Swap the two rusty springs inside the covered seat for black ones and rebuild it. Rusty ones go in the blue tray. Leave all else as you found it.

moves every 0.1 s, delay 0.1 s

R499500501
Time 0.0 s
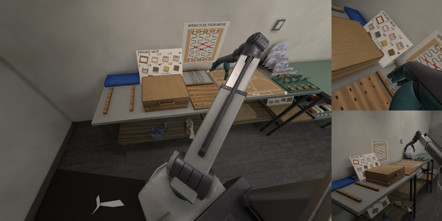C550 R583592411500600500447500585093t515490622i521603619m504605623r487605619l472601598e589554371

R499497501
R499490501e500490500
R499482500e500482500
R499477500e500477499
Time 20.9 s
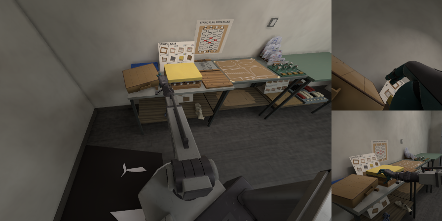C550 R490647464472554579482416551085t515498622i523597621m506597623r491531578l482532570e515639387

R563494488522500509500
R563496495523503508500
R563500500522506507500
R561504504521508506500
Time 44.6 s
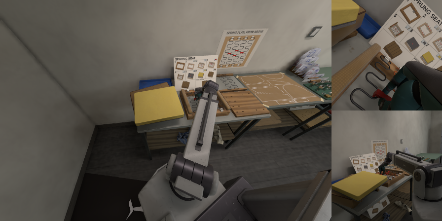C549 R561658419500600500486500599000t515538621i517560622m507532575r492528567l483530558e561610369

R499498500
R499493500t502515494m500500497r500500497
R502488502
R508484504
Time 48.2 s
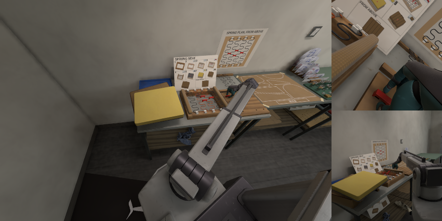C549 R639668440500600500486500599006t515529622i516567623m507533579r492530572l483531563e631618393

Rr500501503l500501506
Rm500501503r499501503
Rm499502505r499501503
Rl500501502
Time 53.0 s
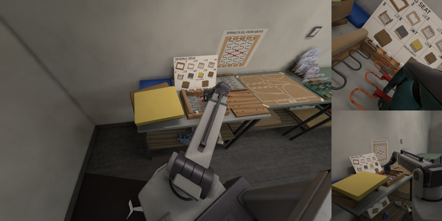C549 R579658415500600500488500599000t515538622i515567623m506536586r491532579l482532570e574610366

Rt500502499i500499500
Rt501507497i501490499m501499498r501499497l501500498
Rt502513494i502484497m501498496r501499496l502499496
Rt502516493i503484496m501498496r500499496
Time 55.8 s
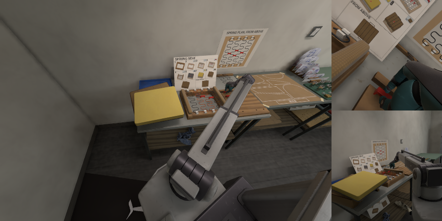C549 R638667451500600500486500599000t515542621i515564622m507533571r492529564l483531556e630617403

Rt500499500i500501500m500500501r499500500l500500501
Rm500500501r499500500l499500500
R498500501t500500499i500501500r500500499l501500500
Rt500499499i500501500r501500500l501500500
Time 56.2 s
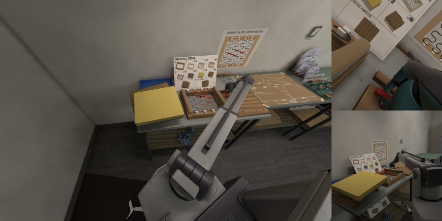C549 R638668451500600500487500599000t515540621i515565623m507533572r492529565l482531556e630618403

Rt500496499i499504500l501500500
R499499500t500490500i499505500m500500505r500500504l500499504
Rt500490501i500504500m499502506r499499506l500499507
Ri500501500m499501506r499501509l499500507
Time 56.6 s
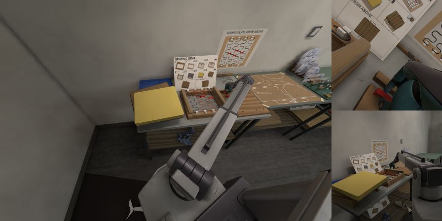C549 R638668451500600500487500599002t515534621i515569623m507533575r493529567l483531558e630618403

Ri500499500l500501505
R499499500i500498500m500501507l500502508
Ri500497500r499502504l500502507
Rm500501505r500501503
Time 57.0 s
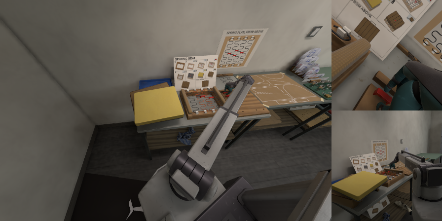C549 R638668451500600500487500599007t515529621i515569623m507534580r492530574l483531565e630618403

R498499500m500502504r500501502
hold
hold
R499495501
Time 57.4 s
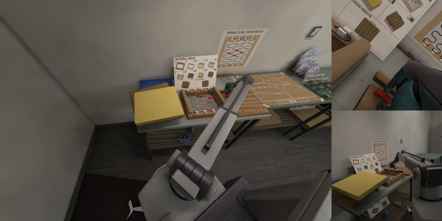C549 R638668450500600500487500599007t515529621i515567623m507536587r492531578l482532570e630618403

R499490500
R496482499
R493474498
R483468495
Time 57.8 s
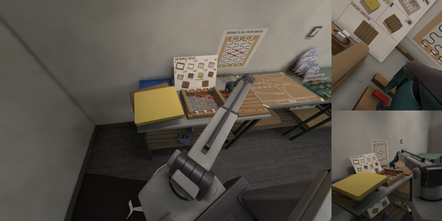C549 R637663450500600500486500599007t515529621i515567623m507536587r492531578l482532570e629612403

R471466490
R459472486
R452480483
R448490481
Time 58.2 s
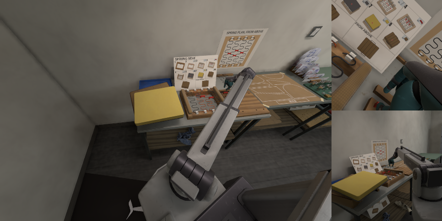C549 R624650445501600500487500599007t515529621i515567623m507536587r492531578l482532570e614602397

R446496481
R447499481499500501500
R449499482
R450499483
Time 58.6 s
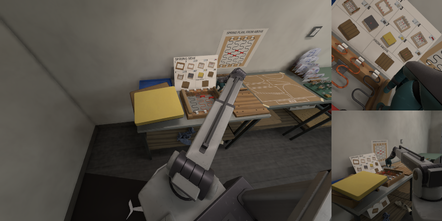C549 R605649438501600500487500599007t515529621i515567623m507536587r492531578l482532570e599602390

R450499483
R454499484
R462499486
R473499491
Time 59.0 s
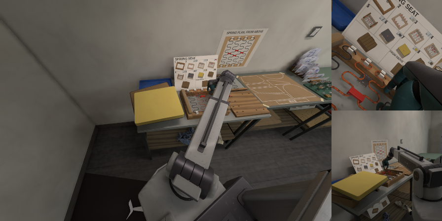C549 R583648430500600500487500599007t515529621i515567623m507536587r492531578l482532570e578602380

R481500495
R491500498
R496500499
hold
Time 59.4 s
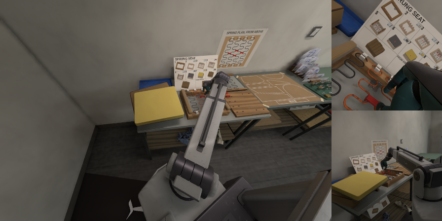C549 R577648427500600500487500599007t515529621i515567623m507536587r492531578l482532570e574602378

hold
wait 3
R499501502
hold
hold
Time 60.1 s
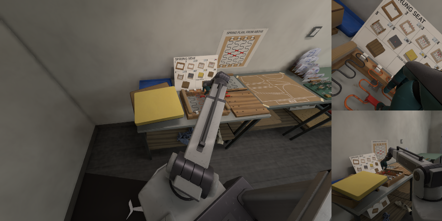C549 R577648428500600500487500599007t515529621i515567623m507536587r492531578l482532570e574602378

hold
R500503500500501500500
R499507500
R499512500500501500500
R499514500
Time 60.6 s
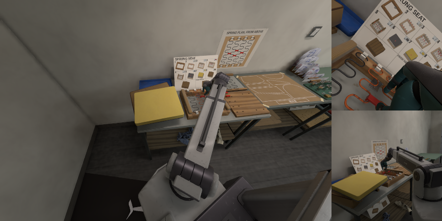C549 R577650427500600500488500599007t515529621i515567623m507536587r492531578l482532570e574603378

R499515500
R499514500
R499511501
R499508501i500498500
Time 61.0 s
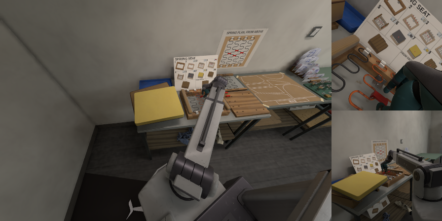C549 R577656427500600500488500599007t515529621i515567623m507536587r492531578l482532570e574608377

Rt500504500i501494499
R499502501
hold
Rt500503500i500502500
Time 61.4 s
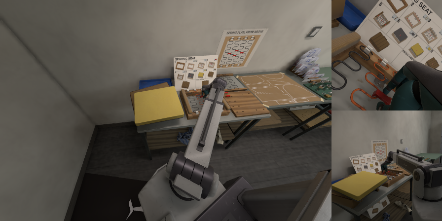C549 R577658427500600500488500599002t515532621i516561622m507536587r492531578l482532570e574610378

Rt500503501
Rt500503501
Rt500504500i499503501
Rt500505500i499504501
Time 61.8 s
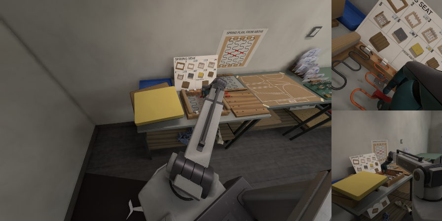C549 R577658427500600500488500599000t515535622i516563622m507536587r492531578l482532570e574610378

Rt500505500i500506501
Rt500504500i500505500
Rt500505499
Rt500503498i500495499m500499499r500500499
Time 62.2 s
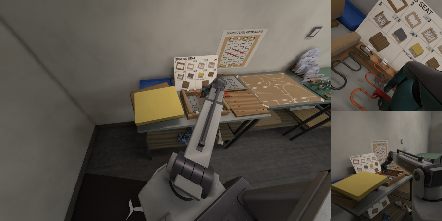C549 R577658427500600500488500599000t515539623i515569623m507537587r492531578l482532570e574610378

Rt500505498i500492499m500498496r500499496l501499498
Rl501499496
Ri501496499m500498496r500499496
Rt501512495i502490498m500498496r500499496l501500497
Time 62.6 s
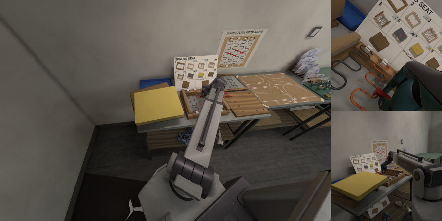C549 R577658427500600500488500599000t516540622i515565622m506536586r492531576l483532568e574610378

Rt502518492i503484496m500498496r500499496l501499496
Ri502485496m500498496r500499496
R499498500m500498496r500499496l501500496
R499493500m500498496r500499496l501500496
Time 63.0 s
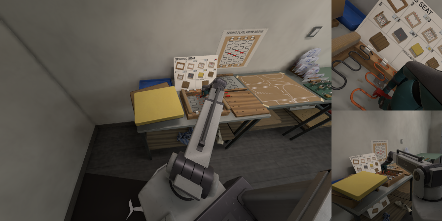C549 R577658427500600500488500599000t516541621i516563622m506535583r492530571l483531563e574610377

R501488501m500498496r500499496
R508485503m500499496r500499496l500500497
R519485505m501499496r500500496
R533487507
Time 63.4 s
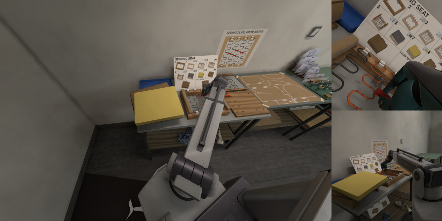C549 R578654427500600500488500599000t516541621i516563622m506534581r492528568l483531559e575606378

R545491509m500499496r500500497
R551493510500499499500
R554493510m500499496r500500497l501500500
R554495510m500499496
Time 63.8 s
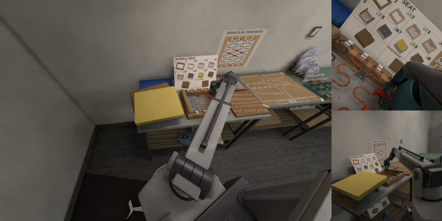C549 R598649431500600500487500599000t516541621i516563622m506534577r492528565l483531557e596601384

R553498511
R553500511m500499496
R553502510m501499496
R549508509
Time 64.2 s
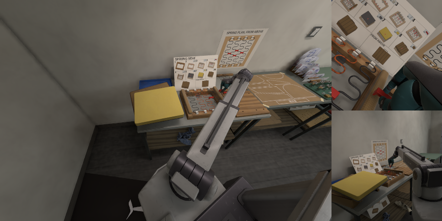C549 R618648435500600500487500599000t516541621i516563622m506533574r492528564l483531557e611601388

R544514508
R540519507
R537522507
R536523507
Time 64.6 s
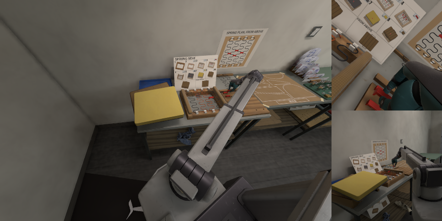C549 R638653439500600500487500599000t516542621i516563622m507533571r492528564l483531557e629605392

R531521507
R520521504
R508519502
R501515500
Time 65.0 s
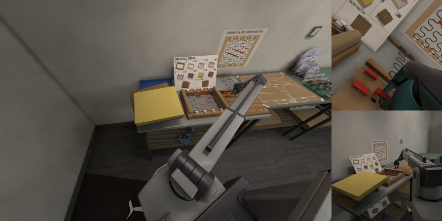C549 R651664441500600500487500599000t516542621i516563622m507533571r492528564l483531557e642615396

R499509500t501511496i501490498r500500499
Rt500503499i500498500r500500499
R498501501t500499500i500500499r499500500l499500500
Ri500500499r499500500l499500500
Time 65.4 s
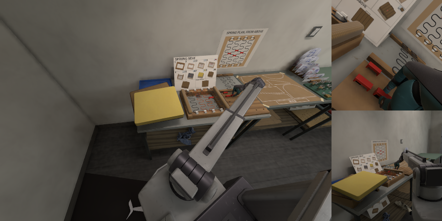C549 R651668441500600500487500599000t516541622i515565623m507533571r493528564l483531557e642618395

Rt500499500i500501500r500500499l501500500
R499499500r501500500l501500500
Rt500496500i500503501
hold
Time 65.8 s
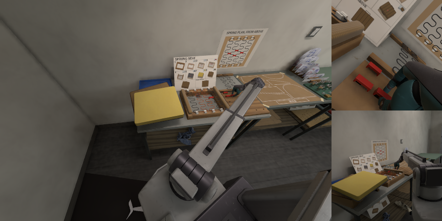C549 R651668441500600500487500599000t515539622i515566623m507532571r493528564l483531556e642618395

Rt500495500i500503500m500500503r499500503l500500503
Rt500493500i500503500m499499507r499499505l500500505
Rt500492500m499502510r499502508l499501510
Rm499502506r499501506l500500506
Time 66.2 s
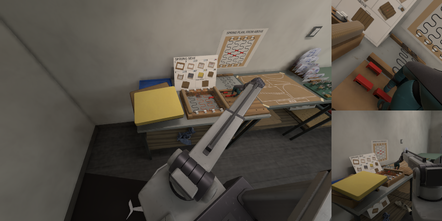C549 R651668441500600500487500599003t515533622i515570623m507532575r492528568l483531560e642618395

R498498500i499500500m500501504
Ri500498500m500501503r500501503l500500505
Rm500501503r500501503
Ri500497500m500501503
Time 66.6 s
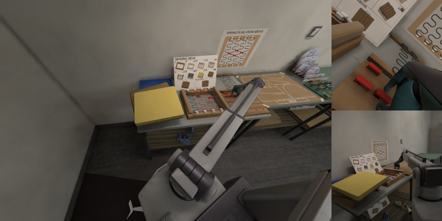C549 R651668441500600500487500599009t515528622i515570623m507534581r492529574l482531565e642617395

Rm500501503r500501502l500501502
R499496500m500501503
R499490500i500499500m500502503l500502502
R495483499t500501500i500499500
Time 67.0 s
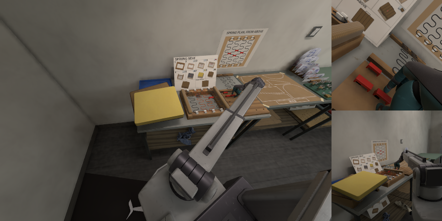C549 R651667441500600500487500599008t515528622i515568623m507535585r492531578l482531569e642616395

R489476497l500501501
R476474493
R462474489
R452476487
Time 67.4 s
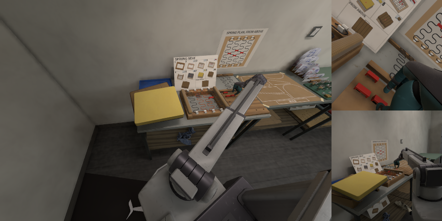C549 R647658440500600500487500599008t515529622i515567623m507537587r492531578l482532570e637610394

R448478485
R445484484
R444491484
R444496484
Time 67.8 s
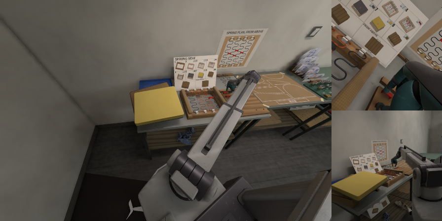C549 R623649432501600500487500599008t515529622i515567623m507537587r492531578l482532570e612602384

R445498484
R450499485
R457499488
R468499492
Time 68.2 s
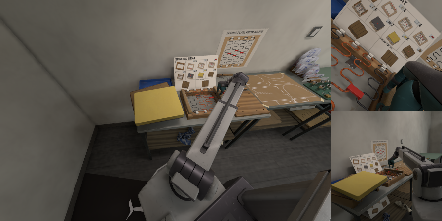C549 R602649426501600500487500599008t515529622i515567623m507537587r492531578l482532570e593602377

R479499495500499501500
R489499498
hold
hold
